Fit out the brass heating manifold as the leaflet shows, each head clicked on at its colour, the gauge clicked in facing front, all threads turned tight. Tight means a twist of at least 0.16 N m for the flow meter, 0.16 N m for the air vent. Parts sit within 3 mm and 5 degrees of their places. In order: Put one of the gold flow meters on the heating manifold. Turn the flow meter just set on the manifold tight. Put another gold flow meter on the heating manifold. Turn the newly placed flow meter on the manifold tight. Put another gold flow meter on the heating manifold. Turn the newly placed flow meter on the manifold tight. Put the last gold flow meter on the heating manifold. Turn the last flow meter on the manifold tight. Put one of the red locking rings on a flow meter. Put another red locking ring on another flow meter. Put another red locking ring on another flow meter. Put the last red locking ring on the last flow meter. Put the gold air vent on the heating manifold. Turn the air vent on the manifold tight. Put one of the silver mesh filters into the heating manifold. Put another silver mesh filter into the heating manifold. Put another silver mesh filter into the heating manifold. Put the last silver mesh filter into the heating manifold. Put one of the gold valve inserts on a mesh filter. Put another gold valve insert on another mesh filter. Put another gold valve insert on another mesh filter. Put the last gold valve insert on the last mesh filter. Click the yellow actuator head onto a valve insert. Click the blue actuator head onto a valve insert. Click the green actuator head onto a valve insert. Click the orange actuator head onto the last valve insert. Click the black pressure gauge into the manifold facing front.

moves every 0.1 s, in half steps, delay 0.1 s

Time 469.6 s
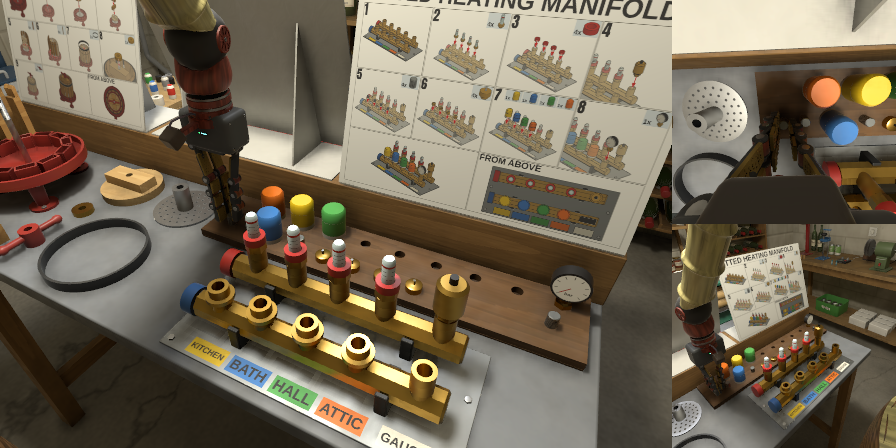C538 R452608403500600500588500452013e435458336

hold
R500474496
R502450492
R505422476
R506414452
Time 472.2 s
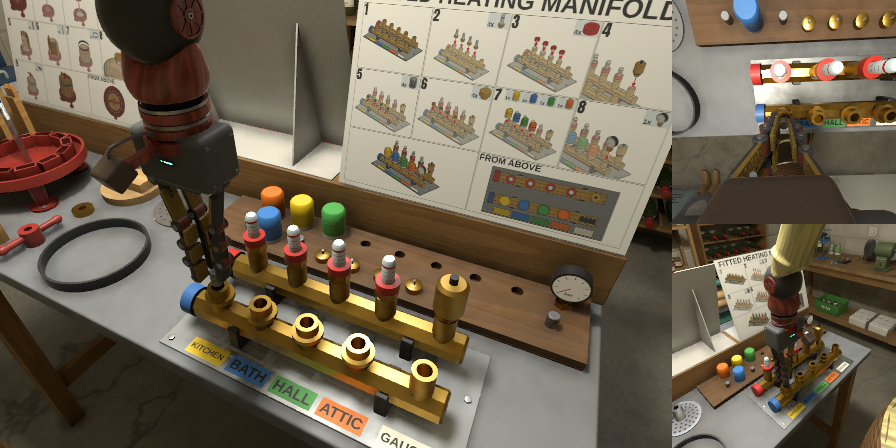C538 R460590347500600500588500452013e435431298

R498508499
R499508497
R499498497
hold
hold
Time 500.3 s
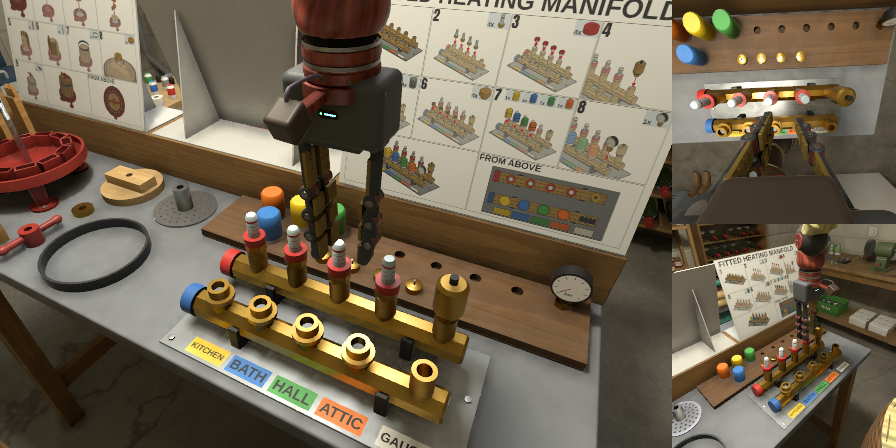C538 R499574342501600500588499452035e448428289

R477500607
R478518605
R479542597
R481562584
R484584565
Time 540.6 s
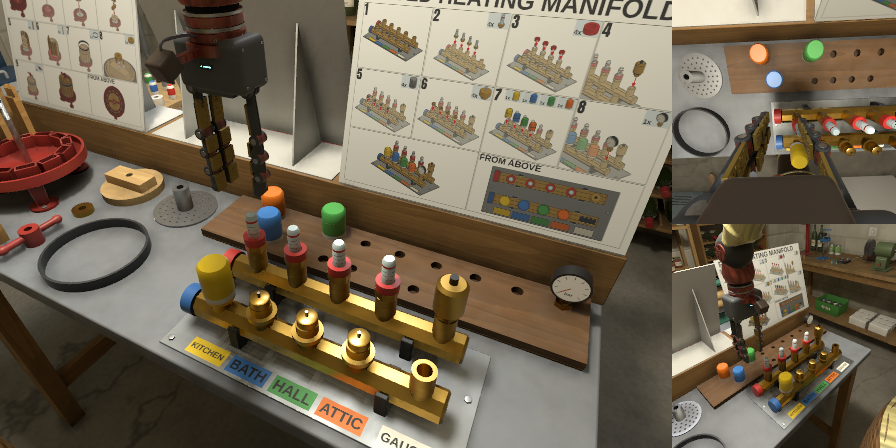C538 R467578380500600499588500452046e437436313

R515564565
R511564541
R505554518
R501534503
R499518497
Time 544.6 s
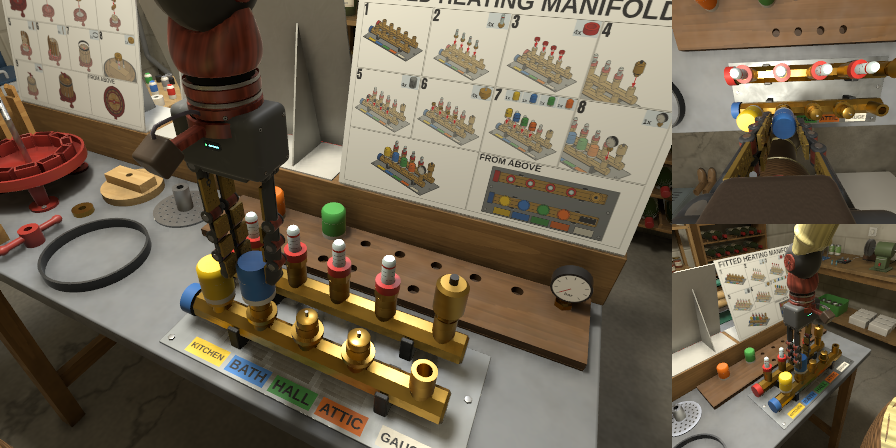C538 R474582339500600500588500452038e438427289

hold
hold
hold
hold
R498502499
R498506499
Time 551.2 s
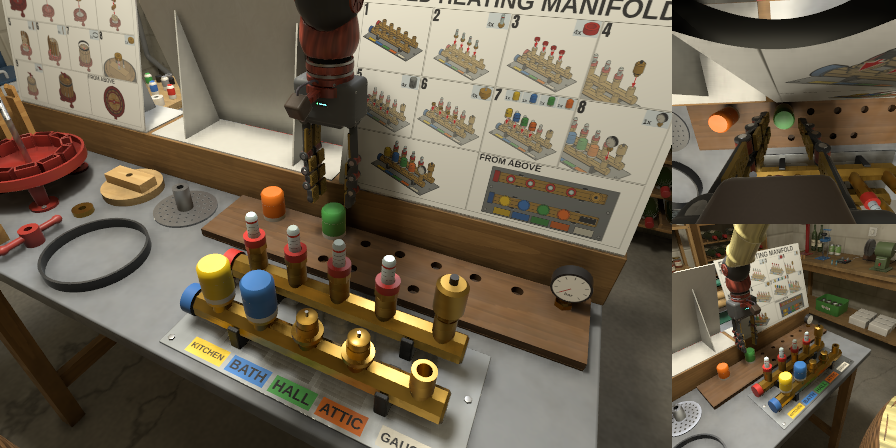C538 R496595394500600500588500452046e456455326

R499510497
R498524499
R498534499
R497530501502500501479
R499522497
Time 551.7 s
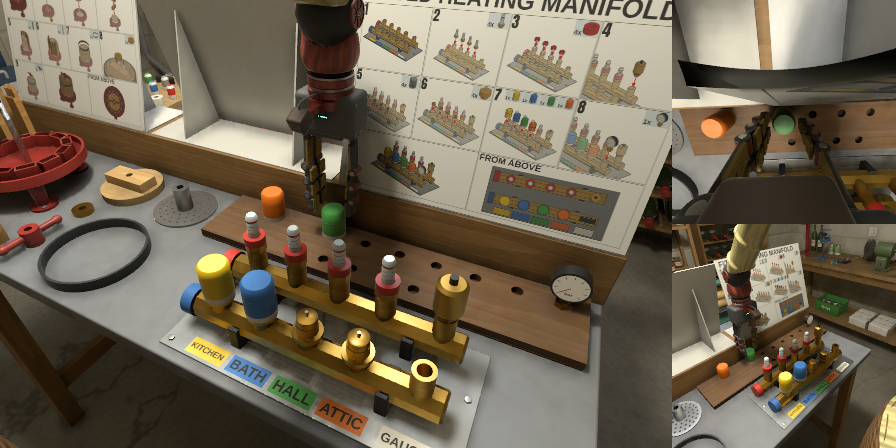C538 R496601395500600500588500452046e457459328

R498514495
R499504497
hold
hold
R497474496
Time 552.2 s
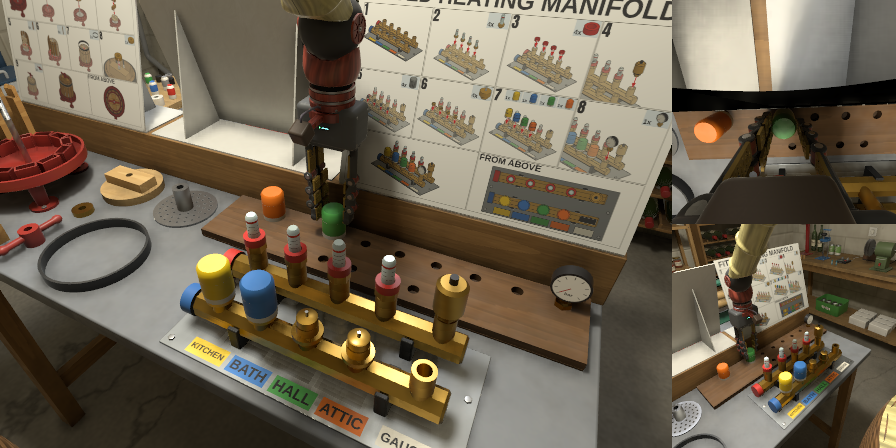C538 R497604394499600500588501452038e458460329

R496450489
R496420476
R492408458
R491406442498500499500
R488414429
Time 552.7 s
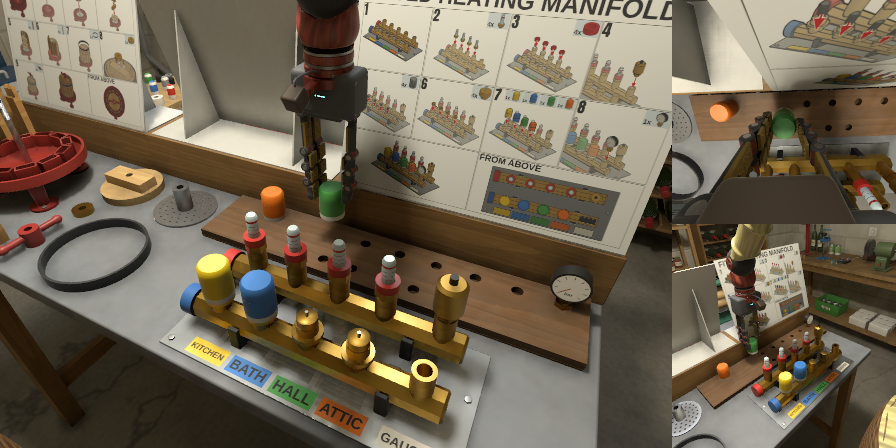C538 R495586387500600501588500452037e453446318

R488424420
R487432413
R486442406
R486450402
R486460397
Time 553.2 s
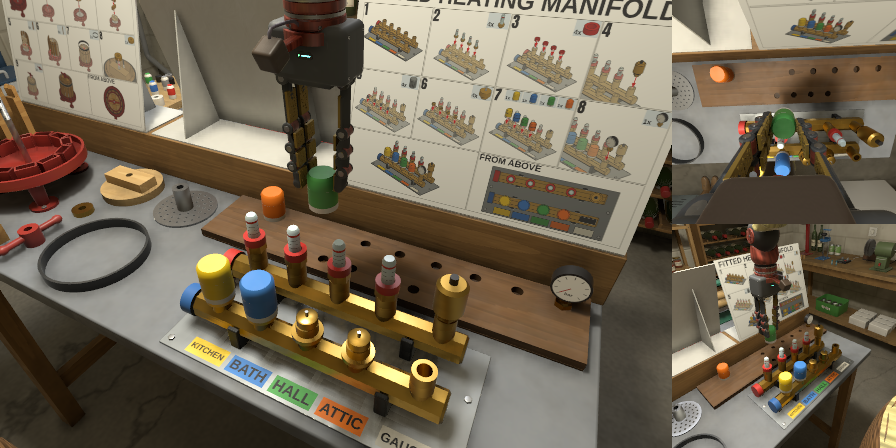C538 R493570365500600501588500452037e445430300

R486472393
R484488392
R483504394
R485530404
R489554417
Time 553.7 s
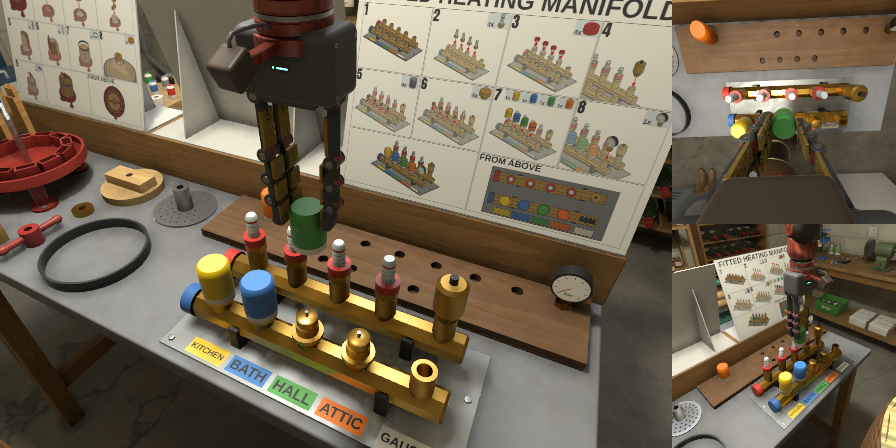C538 R489569339500600501588500452037e440424284

R493564445
R496558471
R496540489
R497522496
hold
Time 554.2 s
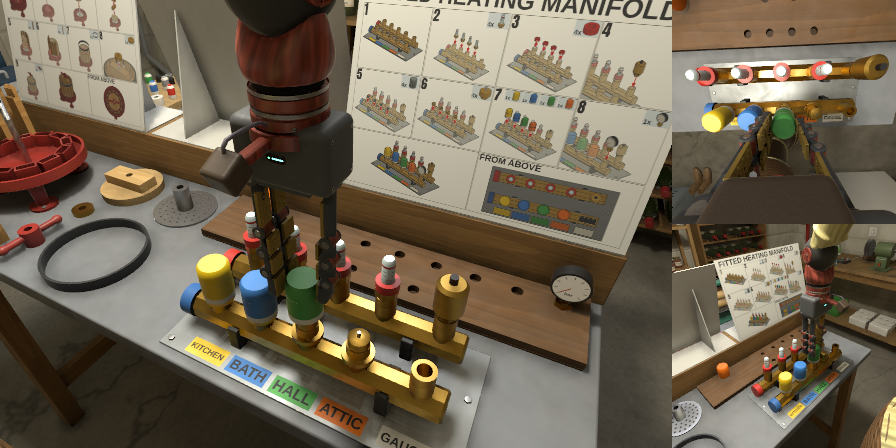C538 R488582332500600500588500452037e444428287

R497500496
hold
hold
hold
hold
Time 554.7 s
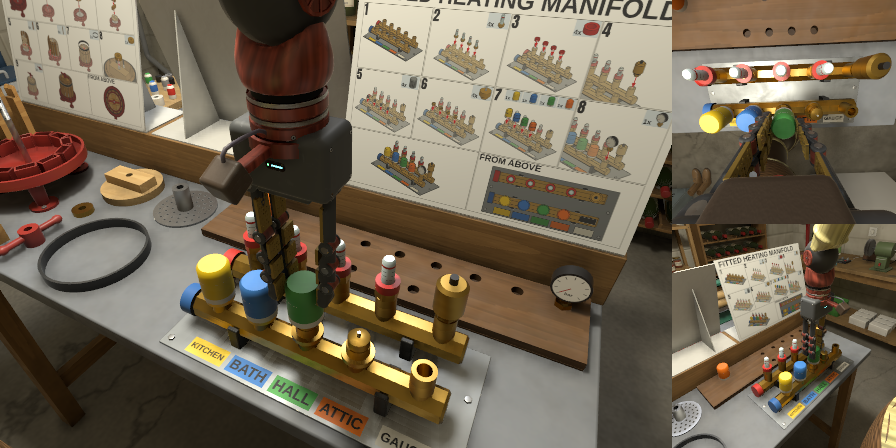C538 R488582332500600500588500452037e444428287

R498500499
R498504499
R498508499
R498508499
R499508497
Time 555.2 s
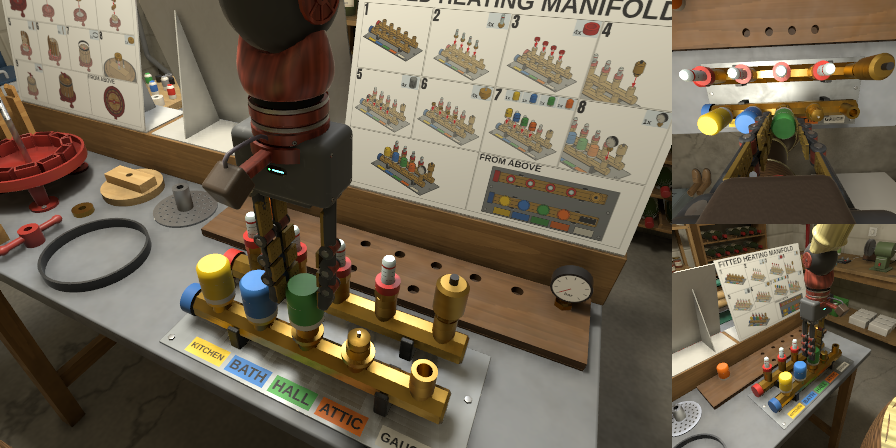C538 R488584332500600500588500452037e445429288

R499508497
R498508499
R498506499
R496504498
R498494499
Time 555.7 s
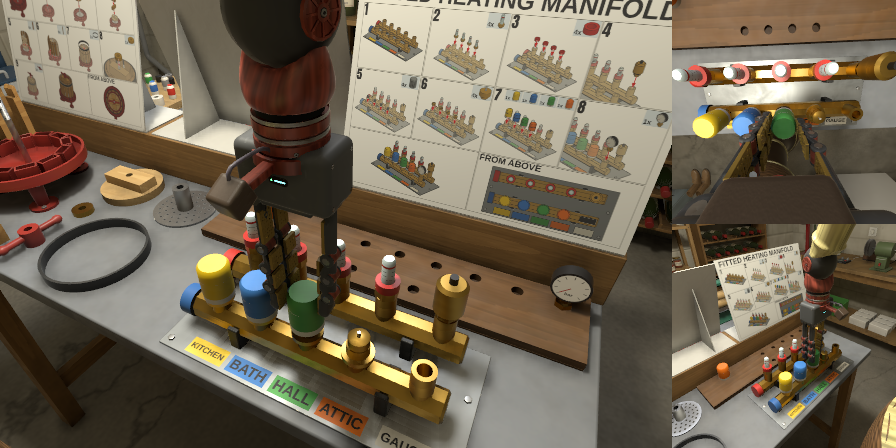C538 R488587332500600500588500452037e446430289

hold
hold
hold
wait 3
R497496496
R497494496
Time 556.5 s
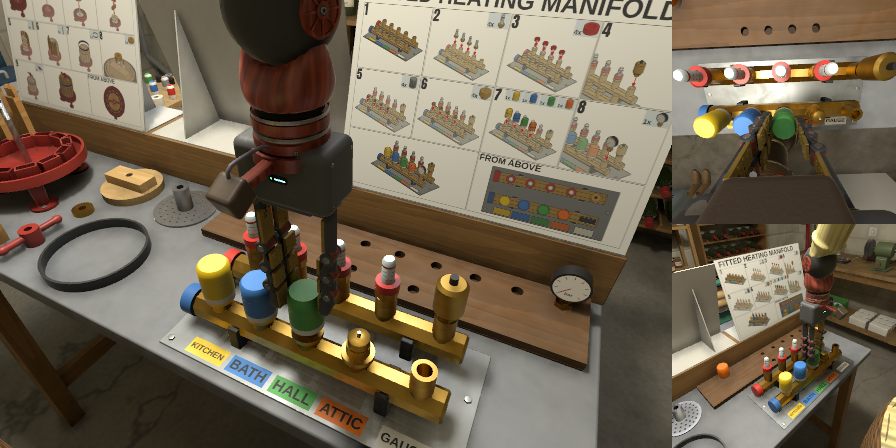C538 R488586332500600500588500452037e446430289

hold
hold
R498500499
R498502499
R498504499
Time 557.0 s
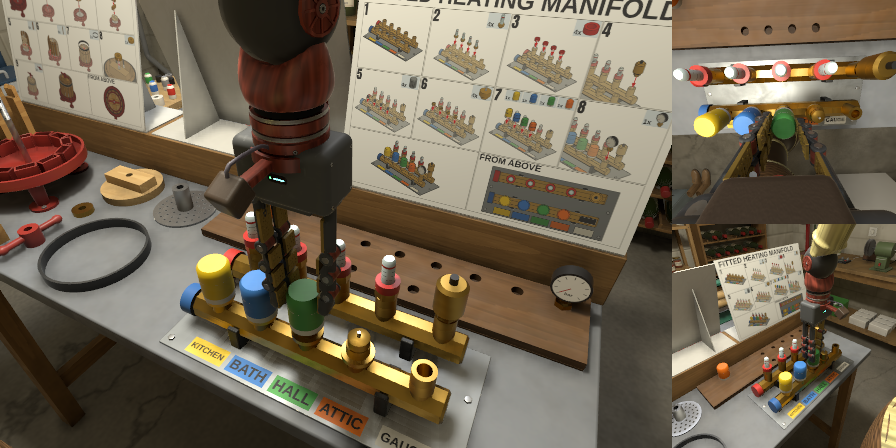C538 R488586332500600500588500452037e446430289

R498504499
hold
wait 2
R499500497
R499504497
R499508497
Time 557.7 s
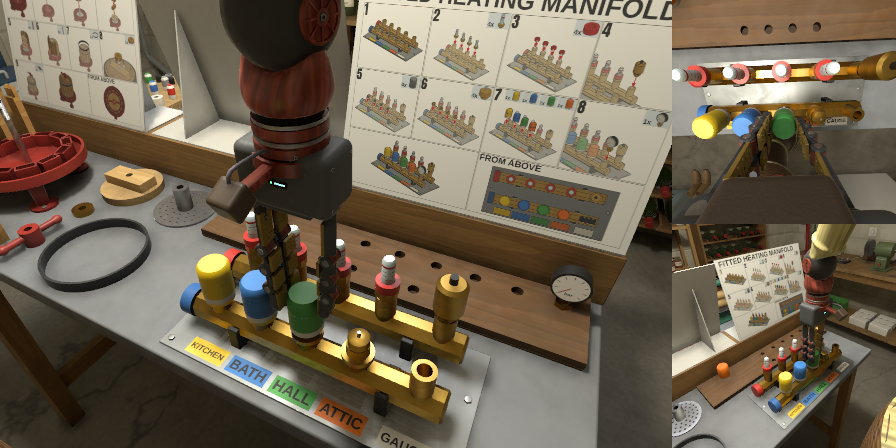C538 R488587332500600500588500452037e447430289

R499512497
R499512497
R497514496
R497516496
R497518496
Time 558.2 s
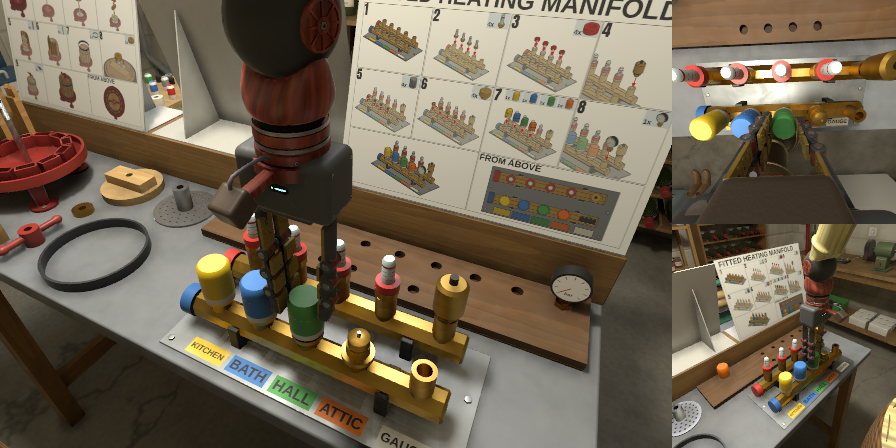C538 R488588332500600500588500452037e448431290

R497516496
hold
hold
R497506496
R499498497
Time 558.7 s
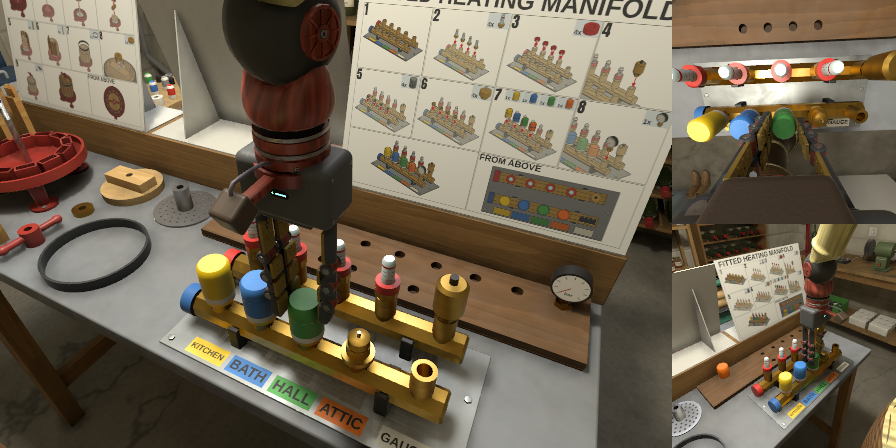C538 R488589332500600500588500452037e448432291

R499496497
R499494497
hold
hold
R499494497500500500510
R499496497500500500508
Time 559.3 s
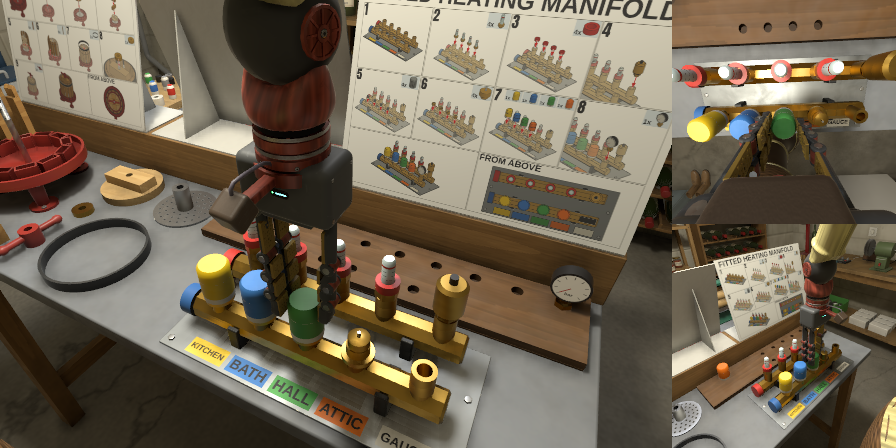C538 R488589332500600500588500452037e448432290

hold
hold
hold
hold
hold
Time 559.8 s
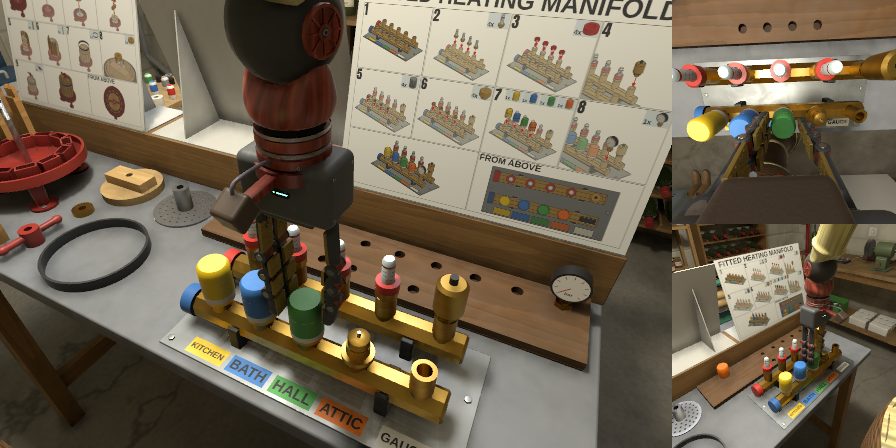C538 R488589332500600500588500452045e448431290

hold
R496474503
R494450508
R490428529
R483426552
R478440581
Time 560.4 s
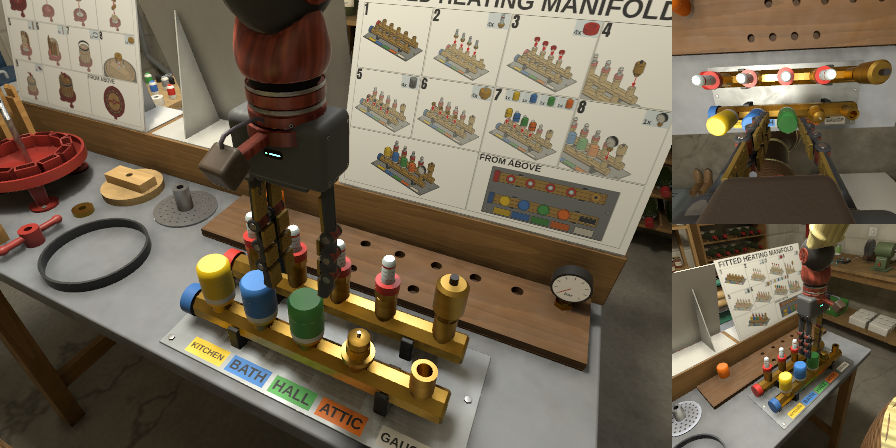C538 R487577337500600500588500452046e442426287

R477464598
R475490606
R472504607
R471514604
R474518603
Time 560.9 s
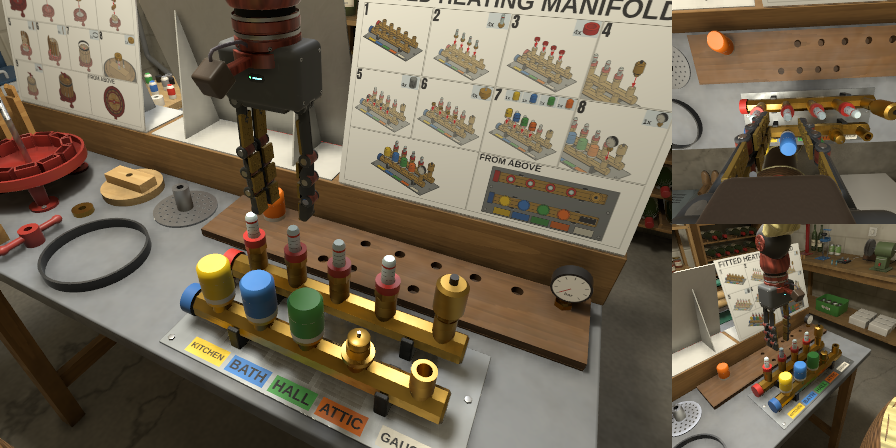C538 R481574361500600499588499452046e441429297

R473526600
R475532601
R474536599
R476538599
R475542597
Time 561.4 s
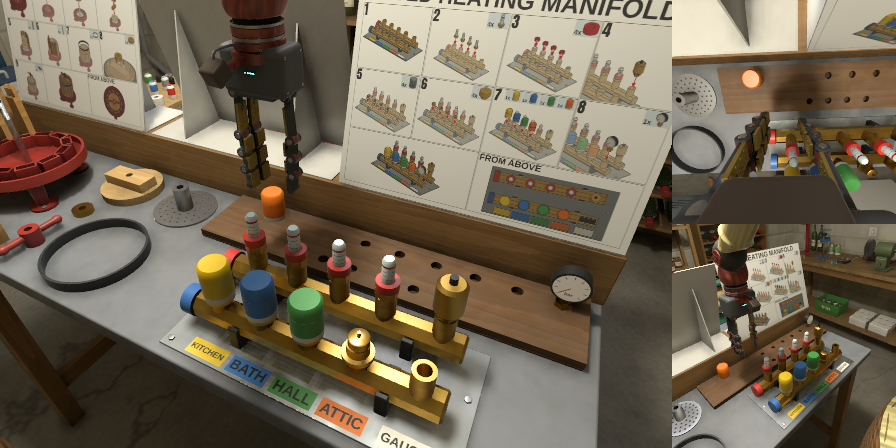C538 R475582387500600499588500452046e442439315

R477544593
R480542577
R485536557
R490524533
R497514514
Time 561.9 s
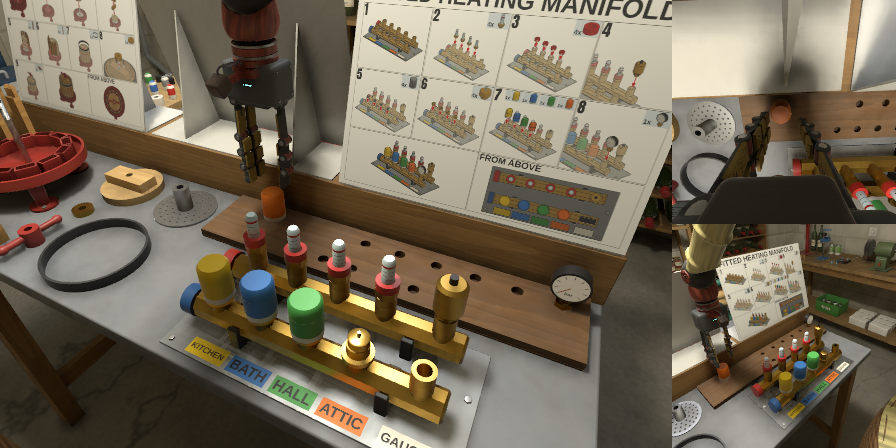C538 R470594408500600499588500452046e442454332

R501506503
R501502498
hold
hold
R500512500
R501528498
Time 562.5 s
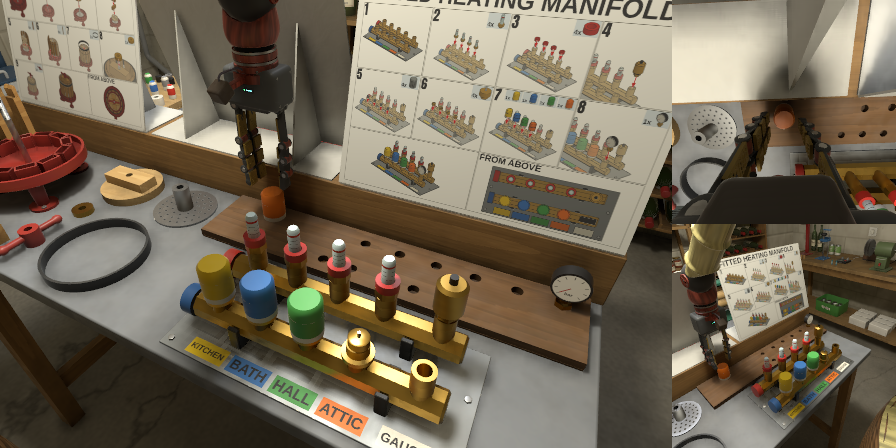C538 R470595408500600500588500452046e442456333

R499536497
R501532498501500498479
R499524497
R499514497
R499502497
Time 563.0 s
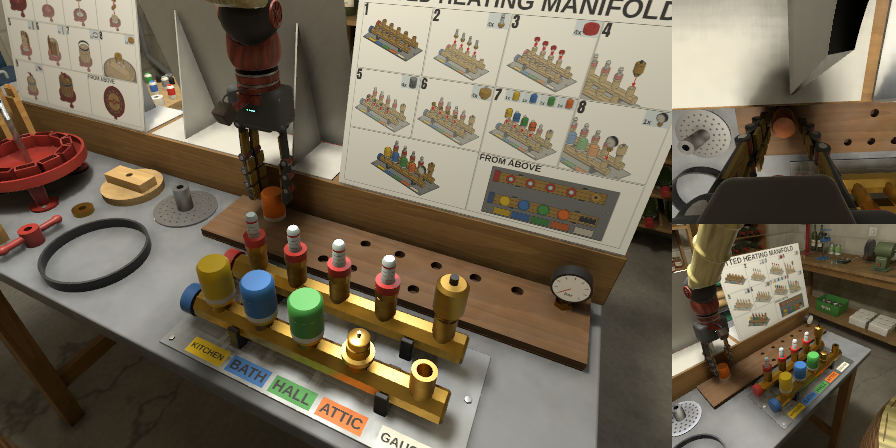C538 R470603408500600500588500452043e443460336

hold
hold
hold
R500476496
R503450490
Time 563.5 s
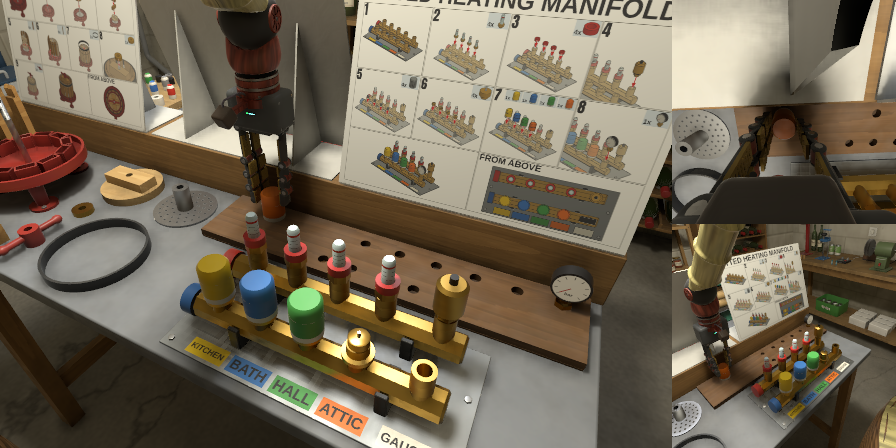C538 R470603408500600500588500452038e443460336

R510422476
R516410454
R523412435
R529420423
R532434416
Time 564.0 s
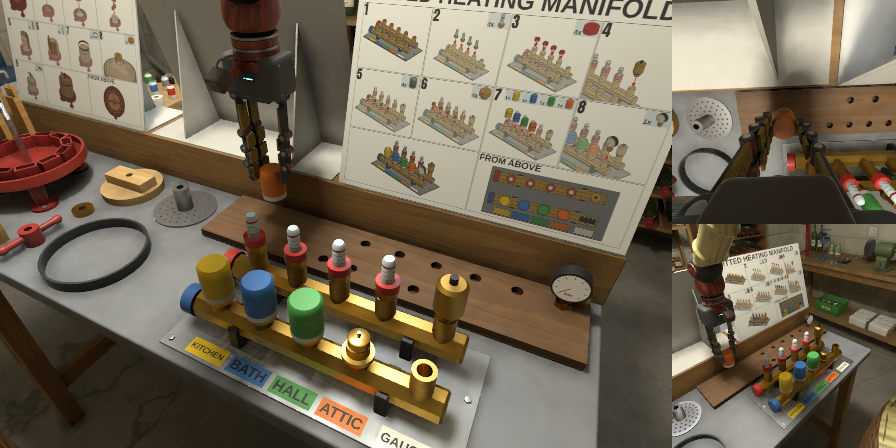C538 R473584398501600501588500452037e442444322

R534440412
R535448406497500501500
R537454402
R538460400
R539466399
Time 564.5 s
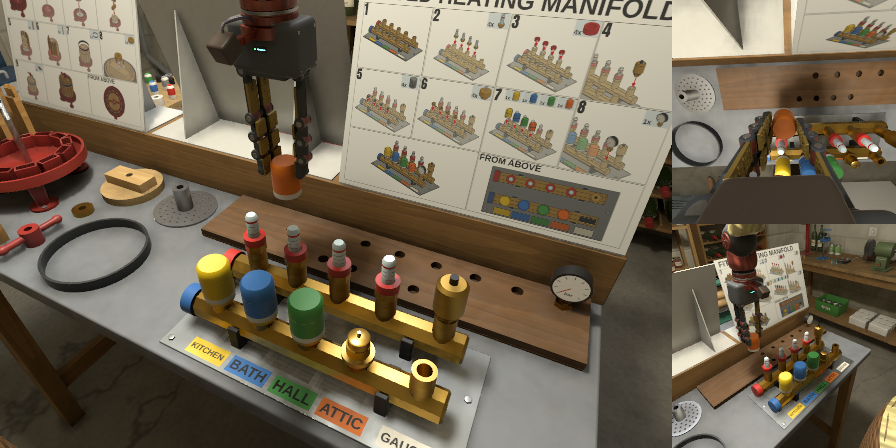C538 R482571376500600501588501452037e442431303

R538472396
R538478396
R538486396
R539492397
R540504395
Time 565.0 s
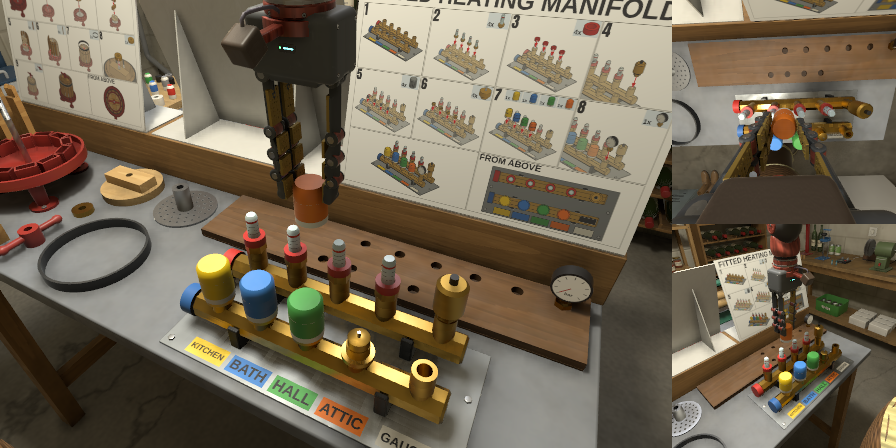C538 R492566350500600501588501452037e442425288

R539516397
R534536403
R531552415
R522560442
R512558466
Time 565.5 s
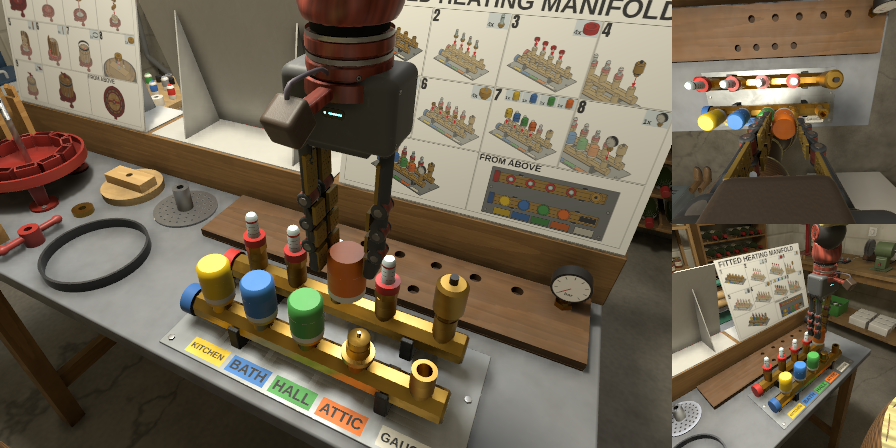C538 R501574326499600501588501452037e448427282

R504542487
R498522495
R497506496
hold
R499498497
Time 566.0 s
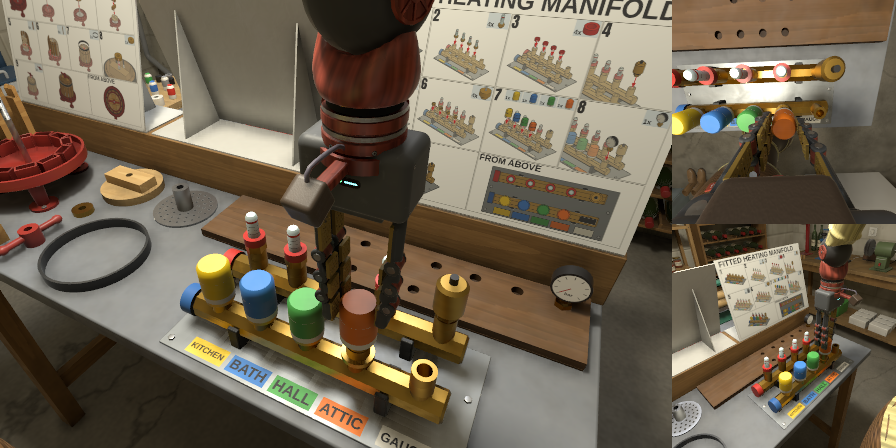C538 R502582324500600500588500452037e451429284

hold
hold
hold
hold
R496496498
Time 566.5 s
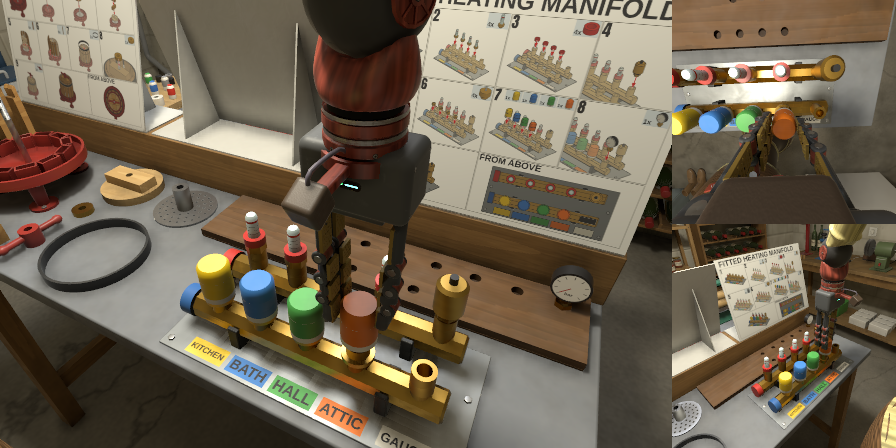C538 R503582324500600500588500452037e451430284

hold
R494496499
hold
R496496498
hold
hold
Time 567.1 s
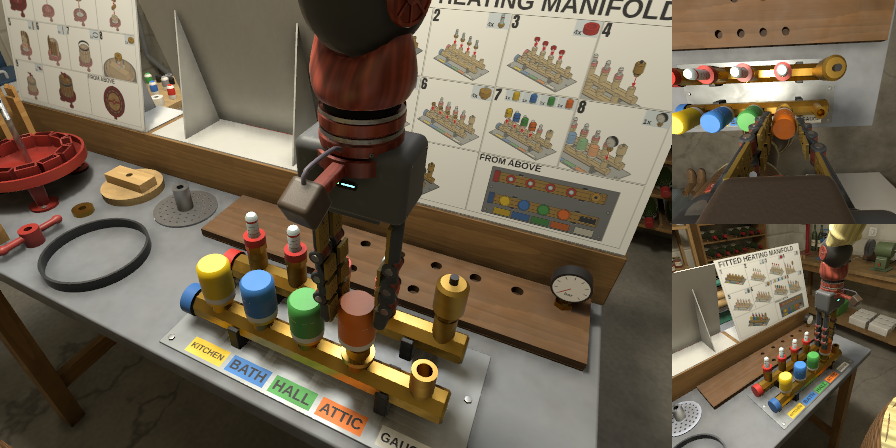C538 R502582324500600500588500452037e451429284

R498498499
R499504502
R499508502
R497508501
R498506499
R496506498
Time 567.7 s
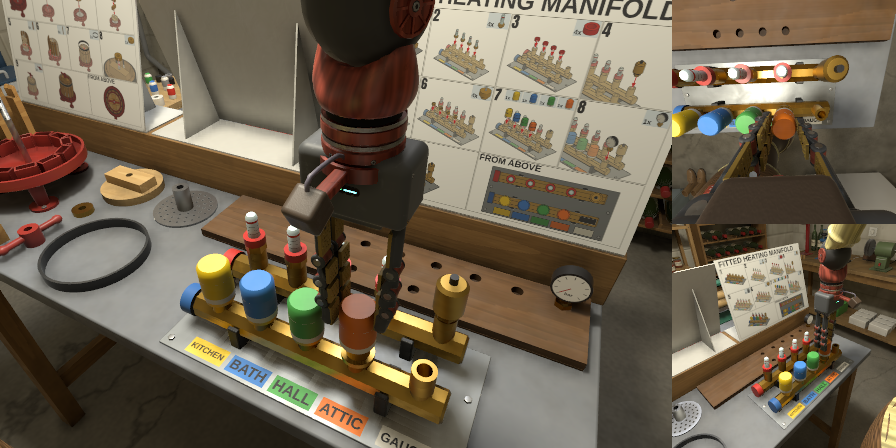C538 R502584324500600500588500452037e453431285

R497508496
R496508498
R498506499
hold
R498498499
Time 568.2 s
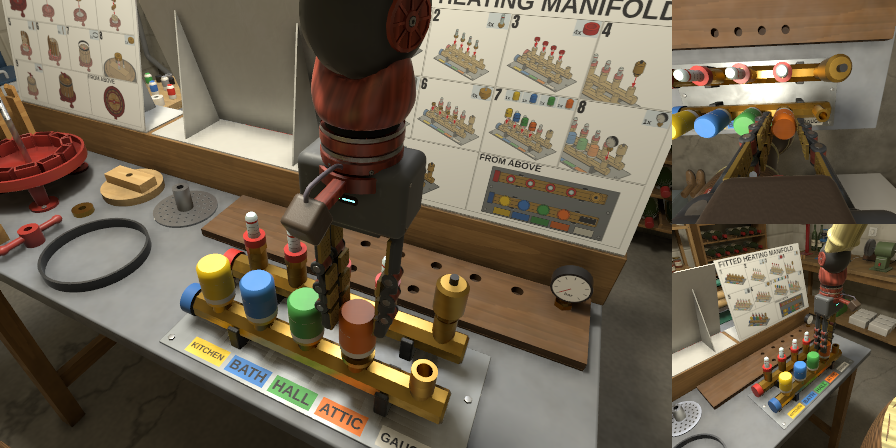C538 R502586324500600500588500452037e453431286

hold
hold
hold
hold
hold
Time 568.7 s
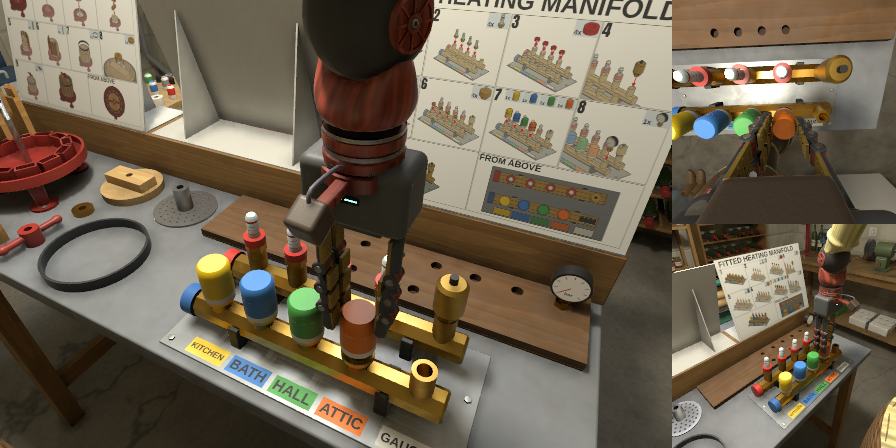C538 R503586324500600500588500452037e453431286

hold
R498494499
R498492499
hold
R497496496
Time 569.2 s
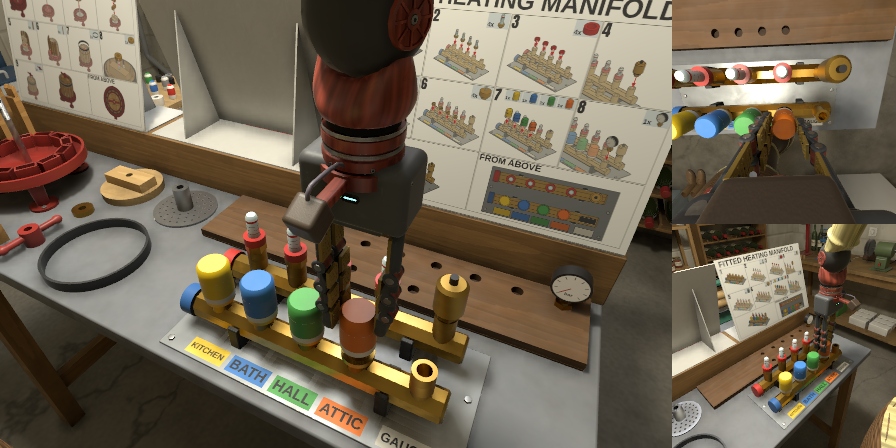C538 R503586324500600500588500452037e453431286

R497500496
R497504496
R498504499
hold
hold
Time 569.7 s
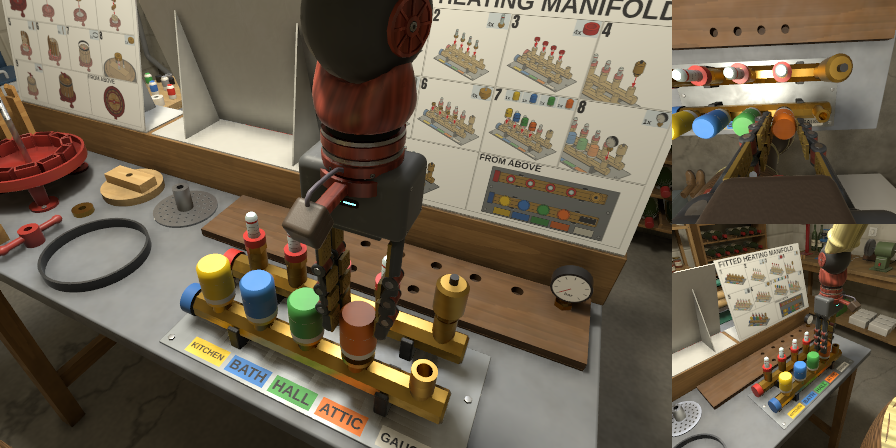C538 R503587324500600500588500452038e454432286

hold
R496498498
R496502498
R496506498
R496510498
R496512498
R496512498
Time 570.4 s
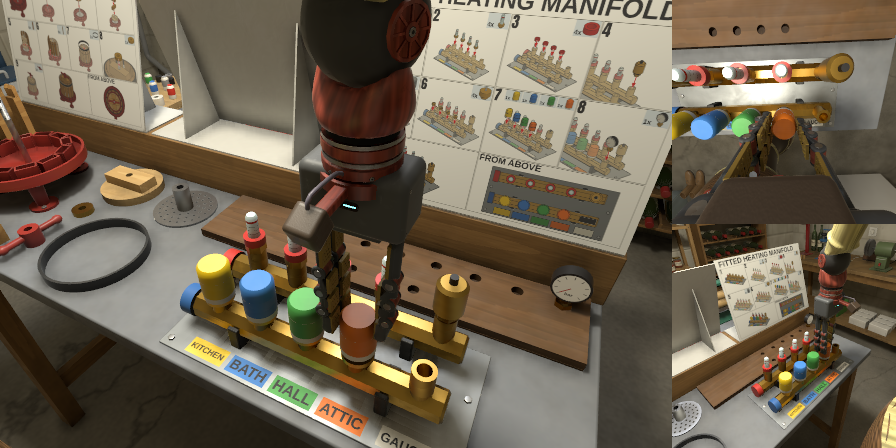C538 R503588324500600500588500452037e454432287

R496514498
R496518498
R495518497
R495512497
hold
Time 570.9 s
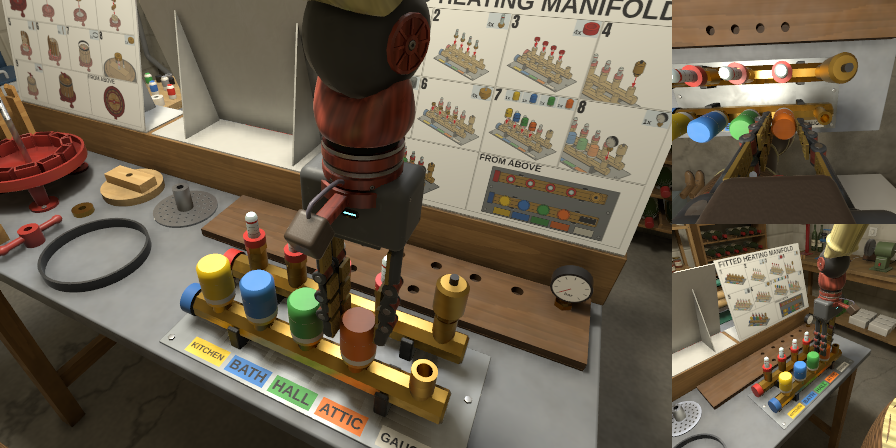C538 R503589324500600500588500452037e455433287

hold
R496504498
R496498498
R496494498
R496492498
hold
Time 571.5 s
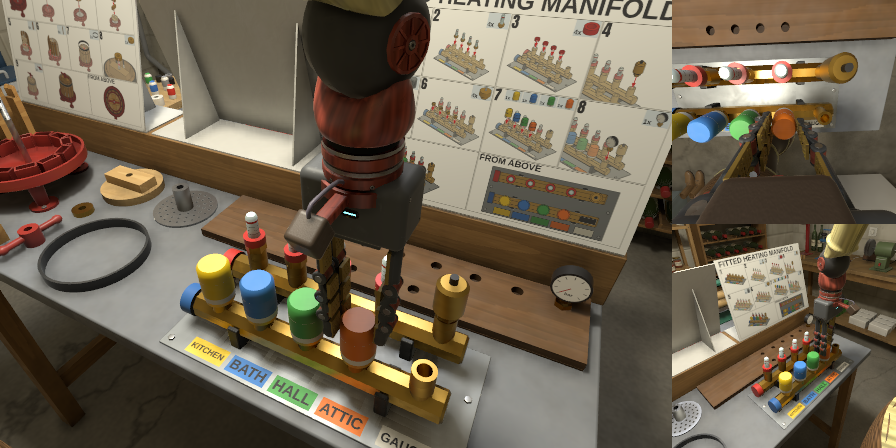C538 R503589324500600500588500452037e455433287

hold
R496494498500500500510
R496494498500500500508
hold
hold
hold
